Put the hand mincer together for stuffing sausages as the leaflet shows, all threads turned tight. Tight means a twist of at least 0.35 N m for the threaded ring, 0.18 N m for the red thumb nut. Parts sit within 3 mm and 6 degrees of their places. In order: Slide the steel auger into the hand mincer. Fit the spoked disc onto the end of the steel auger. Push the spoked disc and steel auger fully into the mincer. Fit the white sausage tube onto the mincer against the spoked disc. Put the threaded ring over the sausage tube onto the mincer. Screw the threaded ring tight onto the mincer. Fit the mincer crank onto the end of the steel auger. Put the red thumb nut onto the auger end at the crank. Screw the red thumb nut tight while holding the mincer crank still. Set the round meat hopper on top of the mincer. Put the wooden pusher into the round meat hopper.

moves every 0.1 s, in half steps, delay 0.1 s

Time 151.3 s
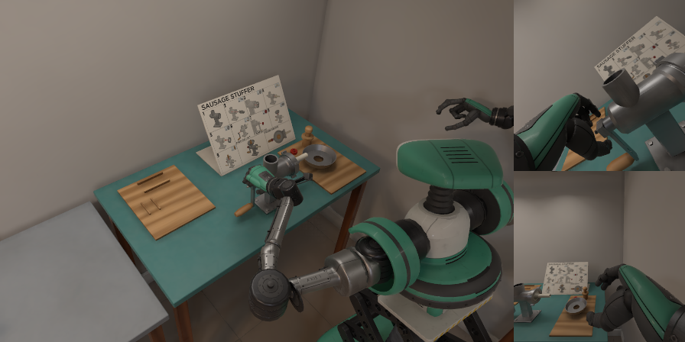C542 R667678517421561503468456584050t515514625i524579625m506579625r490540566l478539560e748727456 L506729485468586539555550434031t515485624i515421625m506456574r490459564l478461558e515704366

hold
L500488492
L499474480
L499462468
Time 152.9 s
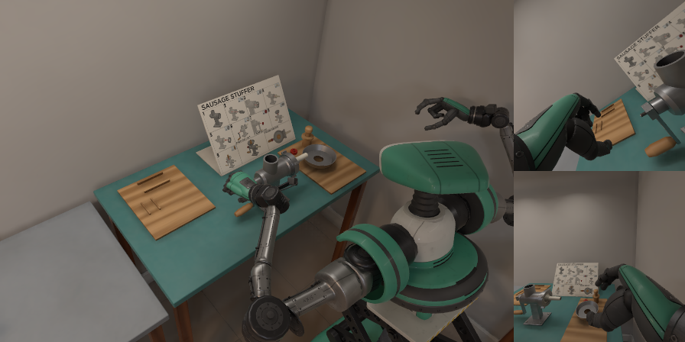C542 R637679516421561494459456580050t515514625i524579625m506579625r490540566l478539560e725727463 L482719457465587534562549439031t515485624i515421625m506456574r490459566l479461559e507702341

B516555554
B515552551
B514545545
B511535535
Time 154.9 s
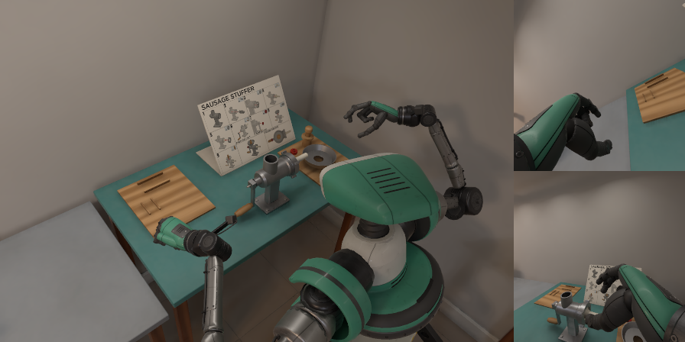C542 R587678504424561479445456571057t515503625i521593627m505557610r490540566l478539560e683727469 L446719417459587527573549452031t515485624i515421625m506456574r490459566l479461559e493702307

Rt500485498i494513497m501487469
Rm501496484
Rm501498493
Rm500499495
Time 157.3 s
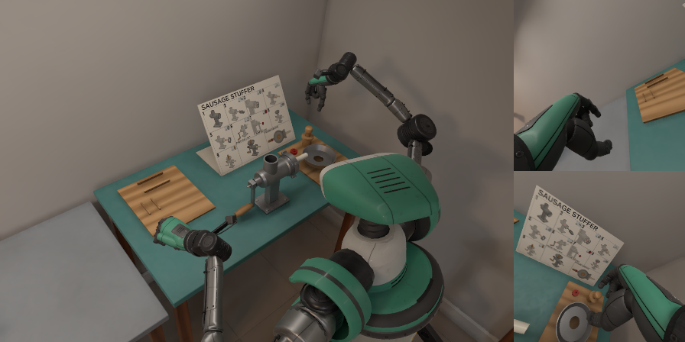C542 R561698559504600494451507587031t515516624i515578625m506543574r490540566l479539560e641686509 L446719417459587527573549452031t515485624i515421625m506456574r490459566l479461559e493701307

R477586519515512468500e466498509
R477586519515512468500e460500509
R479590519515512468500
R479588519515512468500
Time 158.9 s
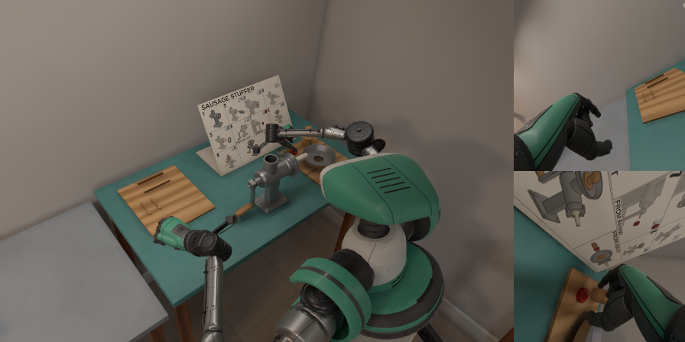C542 R549754572568572513480501598031t515516624i515578625m506543574r490540566l479539560e598697511 L446719417459587528573549452031t515485624i515421625m506456574r490459566l479461559e493701307

hold
hold
hold
R498514500502502502500
R496530500504502502500
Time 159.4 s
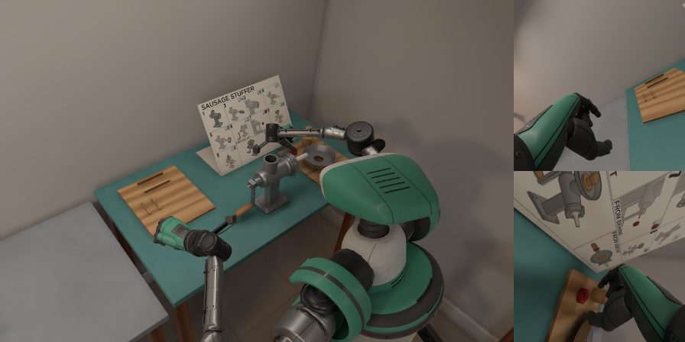C542 R548755573568572513481501598031t515516624i515578625m506543574r490540566l479539560e597698511 L446719417459587528573549452031t515485624i515421625m506456574r490459566l479461559e493701307

R502540500
R508536502
R508520502
R504506500
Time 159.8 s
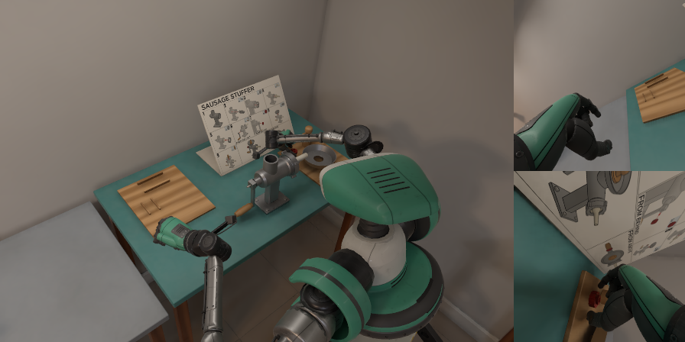C542 R549762573568572513481500598031t515516624i515578625m506543574r490540566l479539560e597701511 L446719417459587527573549452031t515485624i515421625m506456574r490459566l479461559e493701307

hold
R500500500
Rt500503500i500498501
Rt500505500i500496501
Rt500505500i500495500
Rt500505500i500494500
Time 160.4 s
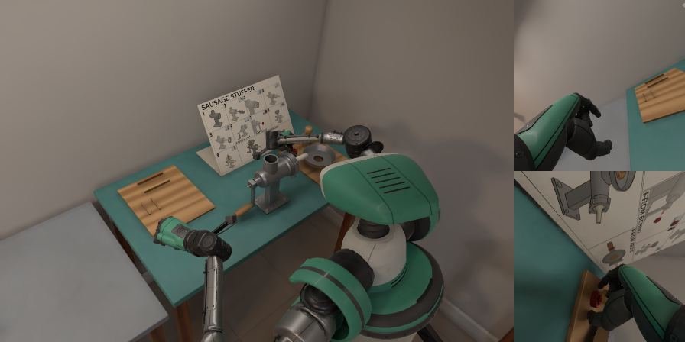C542 R549762573568572513481500598028t515518624i515577626m506543574r490540566l479539560e597701511 L446719417459587527573549452031t515485624i515421625m506456574r490459566l479461559e493701307

Rt500504500i500494500
Rt500504500i500495500
Rt500504500i500494500
Rt500504500i500494500
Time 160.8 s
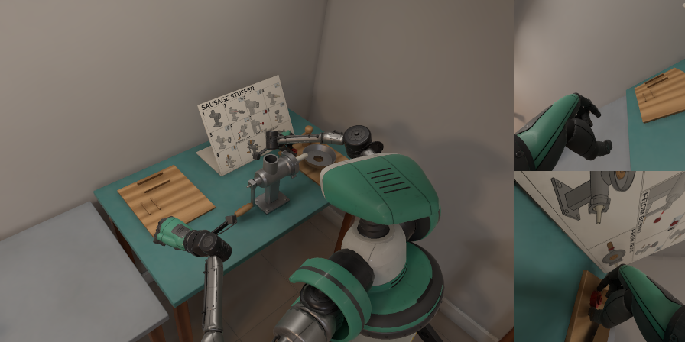C542 R549762573568572513481499598020t515523624i515571626m506543574r490540566l479539560e597701511 L446719417459587527573549452031t515485624i515421625m506456574r490459566l479461559e493701307

Rt500505500i500494500
Rt501503499i501495499
Rt501511497i502488496m500500498r500500498l500500498
Rt501512497i502487496m500500497r500500497l501500497
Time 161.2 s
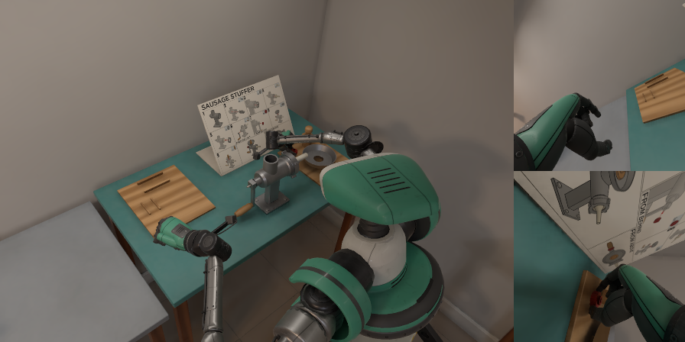C542 R549762573568572513481499598016t515525625i515568626m506543574r490540566l479539560e597701511 L446719417459587527573549452031t515485624i515421625m506456574r490459566l479461559e493701307

Rt501510498i501490498m500500497r500500497
Ri501491498m500500497r500500497l501501497
Rm500500497r500500497
Rm500500497r500500497l500500498
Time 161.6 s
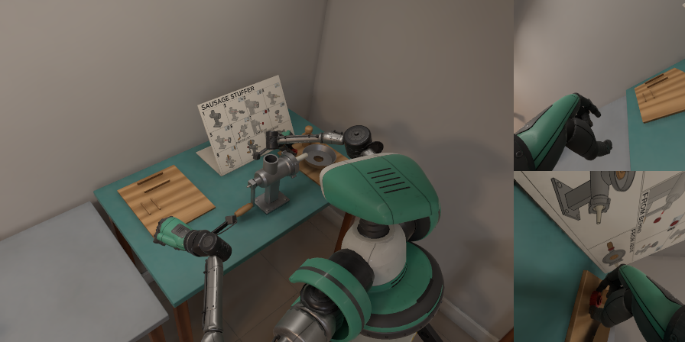C542 R549762573568572513481499598015t515525624i515566626m506544571r490540563l479539557e597701511 L446719417459587527573549452031t515485624i515421625m506456574r490459566l479461559e493701307

Rm500500497r500500497l500500498
R500496500
R500478498m500500497r500501497l500501498
R494456496498500502500
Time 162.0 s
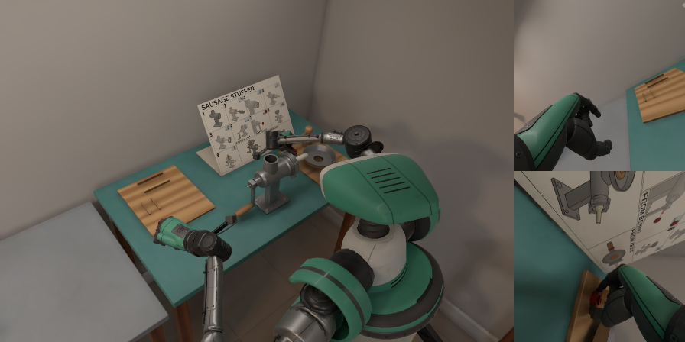C542 R549762573568572513481500598015t515525624i515566625m506544567r490540559l479540554e597700511 L446719417459587527573549452031t515485624i515421625m506456574r490459566l479461559e493701307

R474444487494498508500m500500497l500501498e498468496
R449442476488494514500
R427452466485492520500m500501498r499501499l500501499
R413466461481490525500
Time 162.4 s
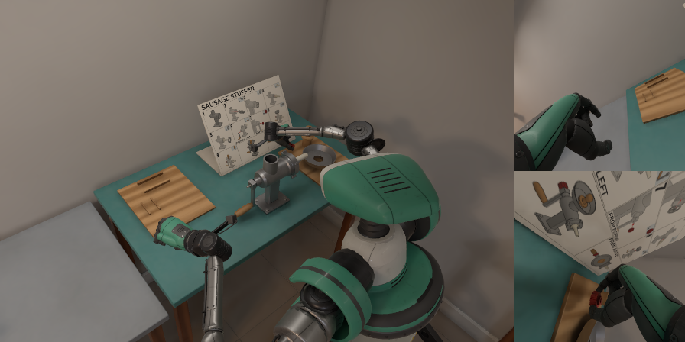C542 R541750569562578511478504598015t515525624i515566625m506544564r490541557l478541552e595695510 L446719417459587527573549452031t515485624i515421625m506456574r490459566l479461559e493701307

R409472459481490527500
R409472457481490527500r500502499
R411472455479488527500
R414472453479488527500e465490481
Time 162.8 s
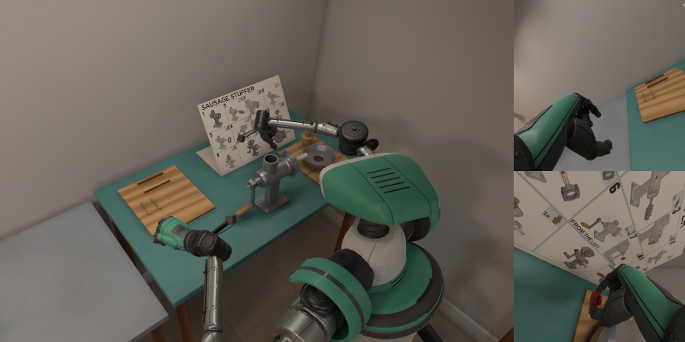C542 R521744559545589502469513594016t515525624i515566625m506545563r490542556l478542551e587694506 L446719417459587527573549452031t515485624i515421625m506456574r490459566l479461559e493701307

R418474446481488527500t501511497i501490497e471486483
R420472440483488527500
R426474434483490527500
R432476428481490527500t501509498i502491498
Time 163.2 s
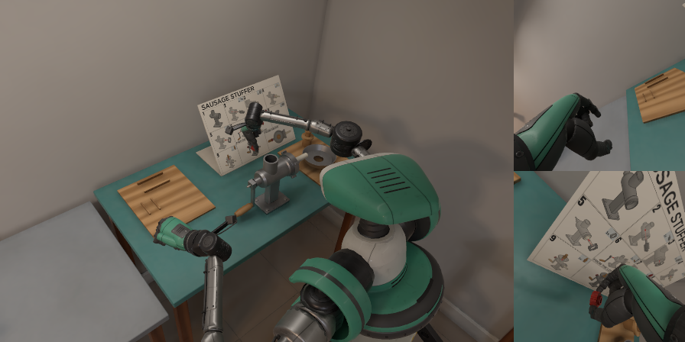C542 R502739546527596492457520588015t515526624i515567625m506545563r490543556l478542551e581692503 L446719417459587527573549452031t515485624i515421625m506456574r490459566l479461559e493701307

R438478422481488525500
R441478418483488525500t501511498i502489498
R447478414485490524500t501509498i501490498e502496502
R453480411485490522500t501510498i501489497e506494502
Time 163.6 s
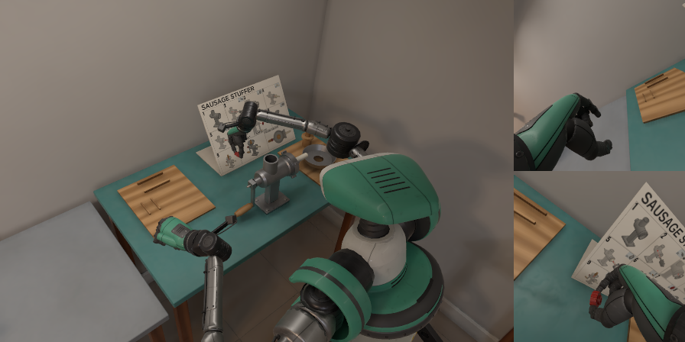C542 R488734528510597480446522581015t515526624i516567626m506545563r490543556l478542551e581692502 L446719417459587527573549452031t515485624i515421625m506456574r490459566l479461559e493701307

R457480409485490522500t501513497i501487496
R461484405485490522500t501511498i502489497
R465486403485490522500t501513497i502488497
R467486403485490522500t501510498i502491498
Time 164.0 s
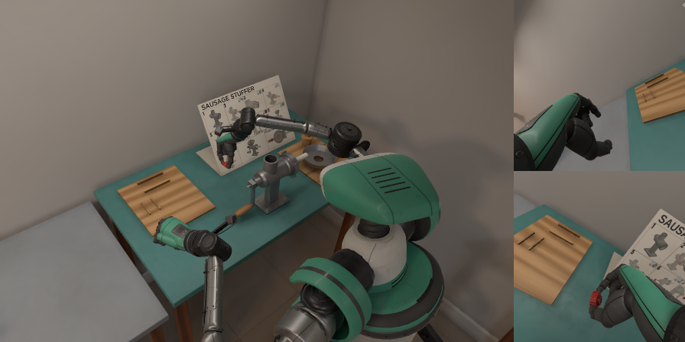C542 R479730507496595470436521574015t515525624i515566625m506545563r490543556l478542551e582693503 L446719417459587527573549452031t515485624i515421625m506456574r490459566l479461559e493701307

R469490403487490520500t501512497i501489497e502510502
R471496401487490522500t501510498i501491498e500510502
R475506399487490522500e498518502
R479516401487490524500t501512497i501489497e502524504
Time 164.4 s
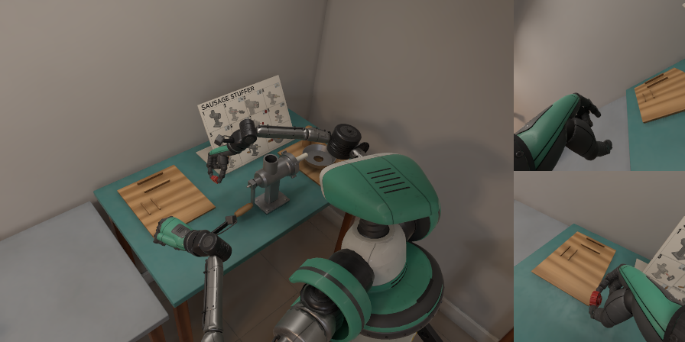C542 R472729485484590459428517567015t515525624i515567625m506545563r490543556l478542551e582696504 L446719417459587527573549452031t515485624i515421625m506456574r490459566l479461559e493701307

R485530402485492524500t501510498i501491498
R491540406487494524500t501512497i502488497
R501556412489494524500t501514496i502486496
R510570420491496522500t501509498i501491498
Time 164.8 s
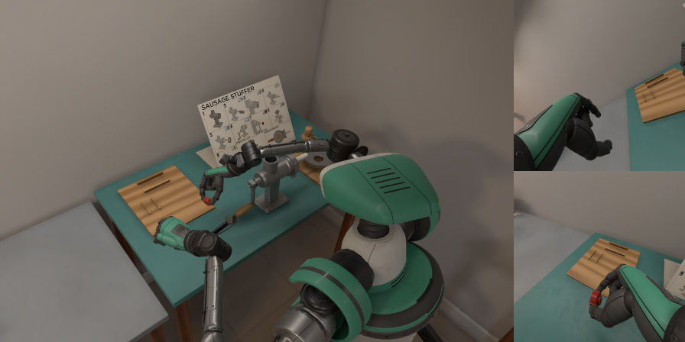C542 R469735464471582450422510562015t515526624i515567626m506545563r490543556l478542551e583704505 L446719417459587527573549452031t515485624i515421625m506456574r490459566l479461559e493701307

R516578425491498520500t501510498i501489497
R518578429491498520500t501509498i502490497e512564498
R516566441493498518500e510558496
R511548458494498514500i501491498
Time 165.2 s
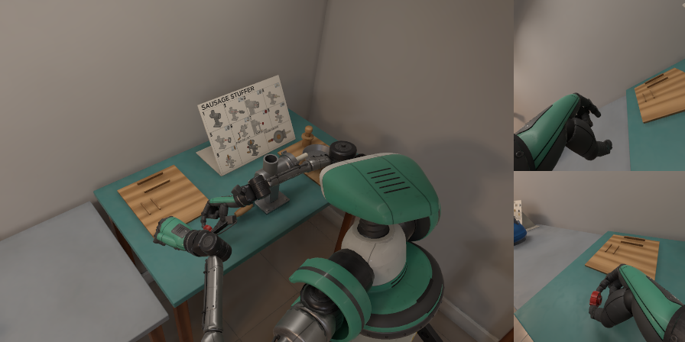C542 R471752448460572444420502560015t515525624i515566625m506545563r490543556l478542551e585718504 L446719417459587527573549452031t515485624i515421625m506456574r490459566l479461559e493701307

R505526478
R502506494
hold
hold
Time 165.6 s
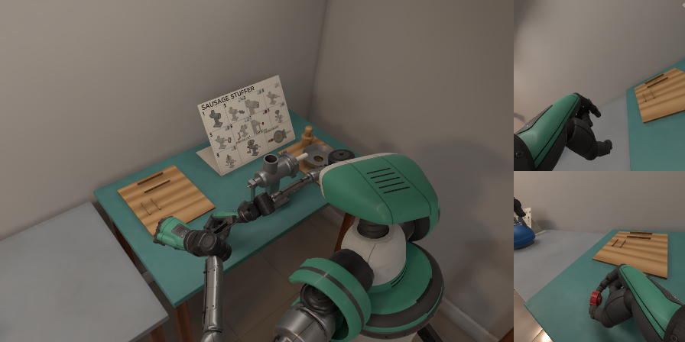C542 R472756443457569442419499559015t515525624i515567625m506545563r490543556l478542551e585722504 L446719417459587528573549452031t515485624i515421625m506456574r490459566l479461559e493702307

hold
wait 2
R500510500498500500500
R500520502498498498500
R500524502498498498500
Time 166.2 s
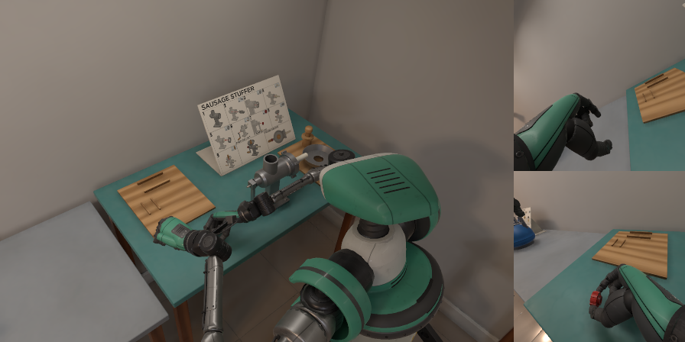C542 R472758443457569442419500559015t515525624i515567625m506545563r490543556l478542551e585723503 L446719417459587528573549452031t515485624i515421625m506456574r490459566l479461559e493702307

R500522500498498498500
R500514498
hold
hold
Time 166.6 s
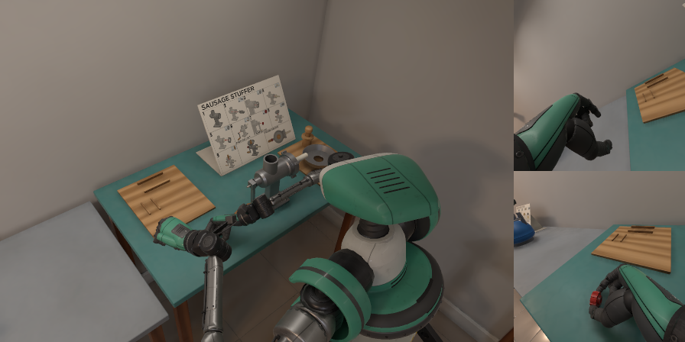C542 R472761444459569440419502558015t515525624i515567625m506545563r490543556l478542551e585724503 L446719417459587527573549452031t515485624i515421625m506456574r490459566l479461559e493702307

hold
Rt500505499i501495499
Rt499500500i500499500
Rt500499500i500501500
Rt500498500i500502500
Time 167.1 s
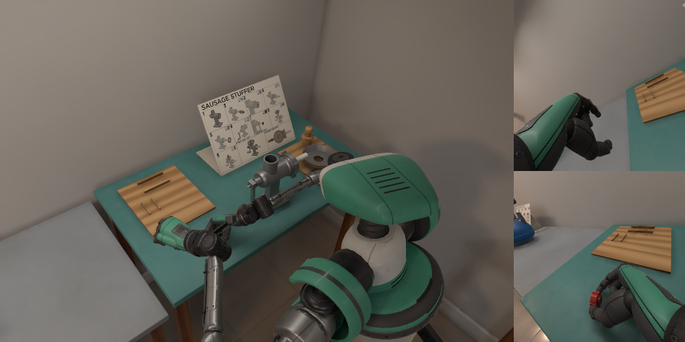C542 R472761444459569440419502558017t515524624i515567626m506545563r490543556l478542551e585724503 L446719417459587527573549452031t515485624i515421625m506456574r490459566l479461559e493702307

Rt500498500i500502500
Rt500497500i500503500
Rt500494500i500507500m500499504r500498504l501498502
Rm500498507r500499504l501497503
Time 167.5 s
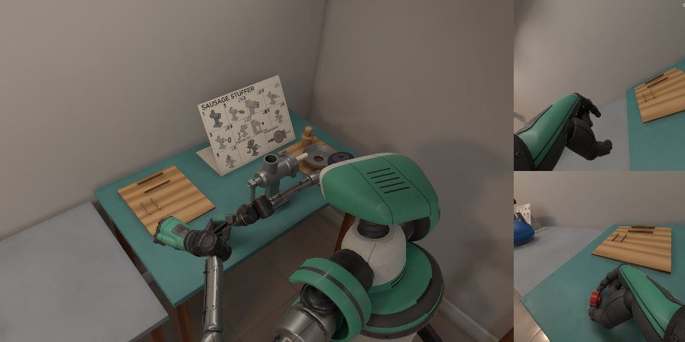C542 R472761444459569440419502558021t514522624i515571626m506545563r490543556l478542551e585724503 L446719417459587527573549452031t515485624i515421625m506456574r490459566l479461559e493702307

Rm500498507r500498507l500498505
Rm500500506
Rm500501504r500500503l501500503
Rm500501503r500500502l501500502
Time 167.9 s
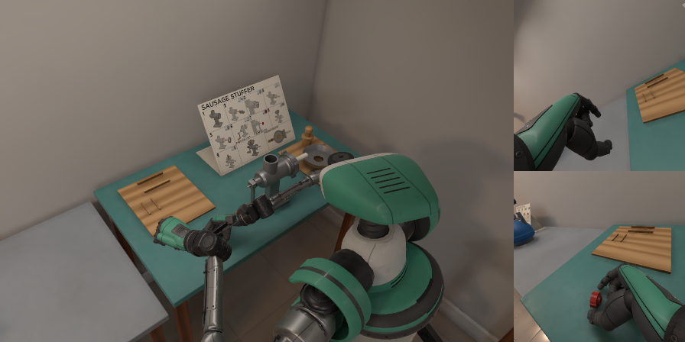C542 R472761444459569440419502558027t514517624i515576626m506543572r490541563l478539556e585724503 L446719417459587527573549452031t515485624i515421625m506456574r490459566l479461559e493702307

R502498500r500500502
Rm500500501l500500502
R500498500r500500502
R500498500
R500488500500498500500
